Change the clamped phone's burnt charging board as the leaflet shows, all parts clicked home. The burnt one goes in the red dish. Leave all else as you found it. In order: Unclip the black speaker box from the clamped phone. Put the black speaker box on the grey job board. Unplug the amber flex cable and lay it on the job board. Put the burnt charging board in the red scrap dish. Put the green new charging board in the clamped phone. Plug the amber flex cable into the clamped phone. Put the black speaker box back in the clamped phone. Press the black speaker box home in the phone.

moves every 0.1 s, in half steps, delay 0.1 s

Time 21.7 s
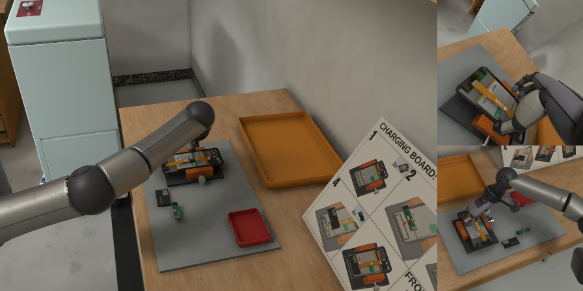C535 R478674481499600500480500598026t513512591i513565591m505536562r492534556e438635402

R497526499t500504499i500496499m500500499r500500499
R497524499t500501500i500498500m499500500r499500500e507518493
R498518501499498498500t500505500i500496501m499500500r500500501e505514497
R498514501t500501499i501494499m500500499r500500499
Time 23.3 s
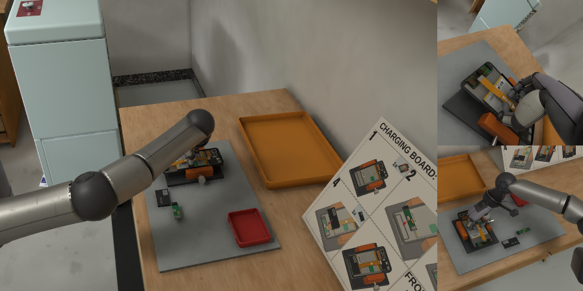C535 R478679481500600500479500598005t514524590i516547592m505536563r492534555e439638401

Rt500503499i500498498m500500499r500500499
Rt500505499i500497497m500500497r500500497
hold
Rm500500497
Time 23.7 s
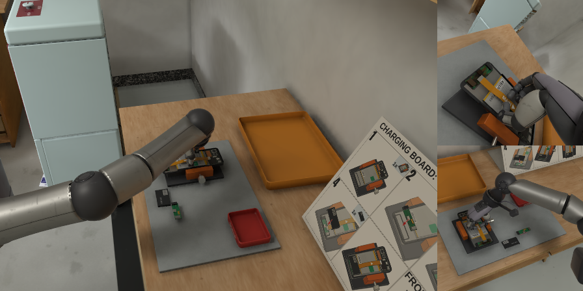C535 R478679481500600500479500598002t514526590i516546591m506536561r492534554e439638401

Rt501503499i501497499m500500497r500500498
Rr500500498
Rt501503499i501496499m500500497r500500498
R498498501r500501498
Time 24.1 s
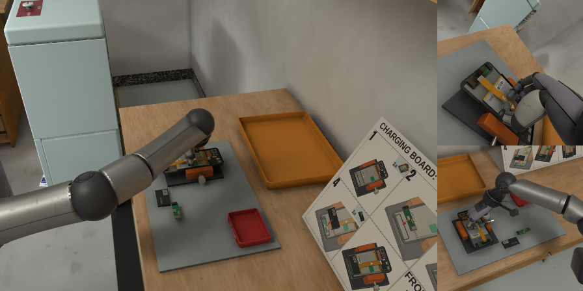C535 R478679481500600500479500598002t515527590i516546591m506536558r492534551e439638401

R497496499
R497494499
R497492499
R497488499
R497484499t500504498i500495498m500501499r500501499
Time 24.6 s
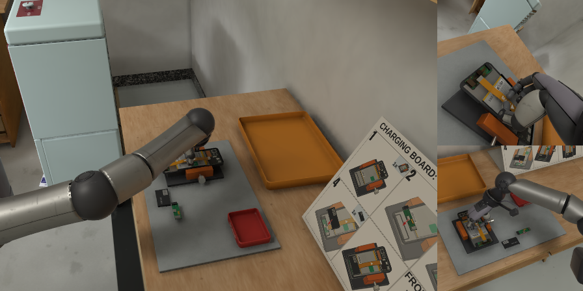C535 R478678481500600500479500598001t515527590i516545591m506536556r492535550e439638401

R498482501
R497482502
hold
hold
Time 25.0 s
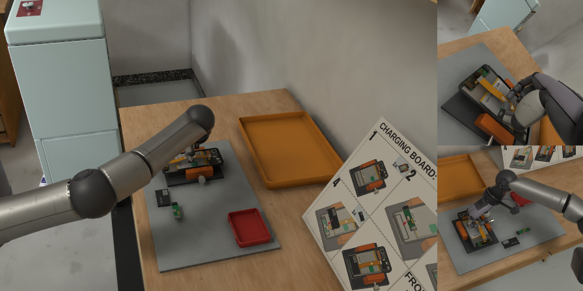C535 R478676481500600500479500598002t515527590i516545592m506537555r492536549e439637402

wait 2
R498498501
hold
R501498497
R510496475
R524494447
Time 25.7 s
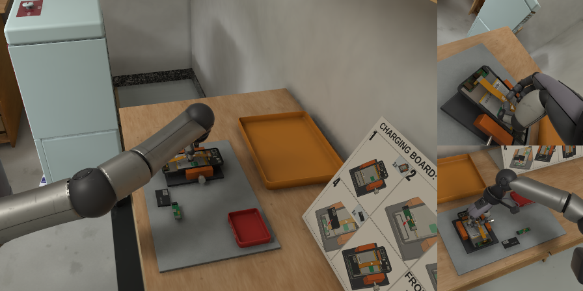C535 R478675481500600500479500598002t515527590i516545592m506537555r492536549e439636402

R536494418501500502500
R545496399502498503500
R550498387
R551504386502498503500
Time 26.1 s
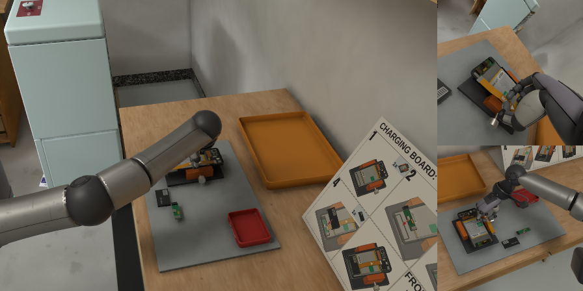C535 R483675471499600501479499598002t515527590i516545592m506537555r492536549e439637396

R544526397502498503500
R537552416502498503500
R523566446e507542474
R513564471
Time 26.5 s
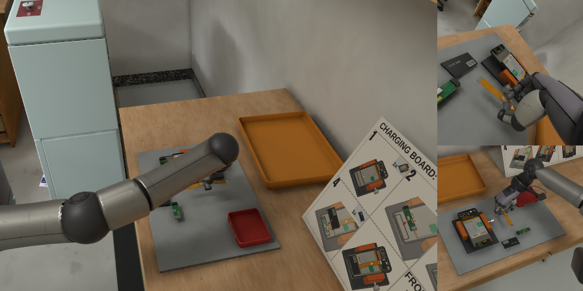C535 R490678454497600502478497597002t515527590i516545592m506537555r492536549e439640389

R504546491
R499528498
R498512501500500500500
hold
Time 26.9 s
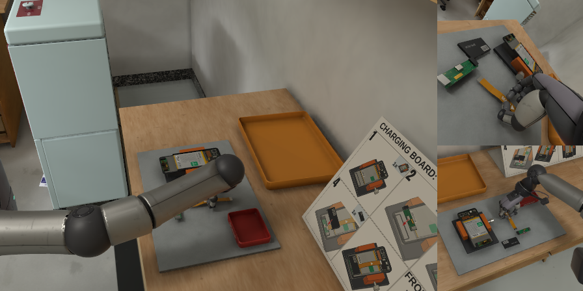C535 R492686450497600503477497597002t515527590i516545592m506537555r492536549e440645386

hold
hold
R498502501503500489500t500502500i500498499
R496500500506500475500t500500501i500500501
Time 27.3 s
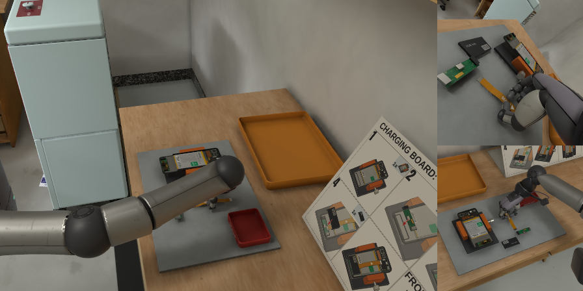C535 R492687450497600503477497597002t515527590i516545592m506537555r492536549e440645386

R496500500508502464500t500498500i500502500
R494500499510502463500t500497500i500503500
R496498500506502472500t500495501i499505500
Rt499494500i498510500m500500502r500499502
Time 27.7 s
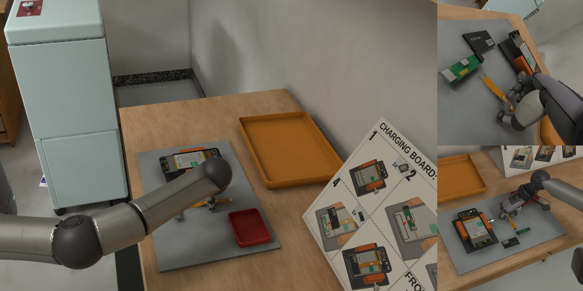C535 R492687450513599506478497597005t515525590i516547591m506537555r492536549e438644379

R499490503499500506500t500498500i499509500m500499504r500499504
R499488503495498522500t500501500i499506500m500500505r500499505
R502482503492498533500i500502500m500500505r500499504
R500480504492498536500r500499503
